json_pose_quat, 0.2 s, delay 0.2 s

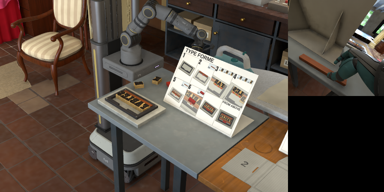R 551 25 67, 36 -6 -93, -1 -100 6, 20, tips 13 17 105, 13 62 105, 5 36 63. Base. Camera 1583 -1437 1044, -59 60 -53, 71 70 0
{"arm": {"position": [0.551, 0.025, 0.067], "rotation": [0.029, 0.982, -0.001, 0.184], "gripper": 0.020, "thumb": [0.013, 0.017, 0.105], "index": [0.013, 0.062, 0.105], "middle": [0.005, 0.036, 0.063]}, "base": [0.000, 0.000, 0.000]}

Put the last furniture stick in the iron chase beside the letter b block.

{"arm": {"position": [0.554, 0.024, 0.061], "rotation": [0.033, 0.982, 0.013, 0.185], "index": [0.013, 0.063, 0.105]}}
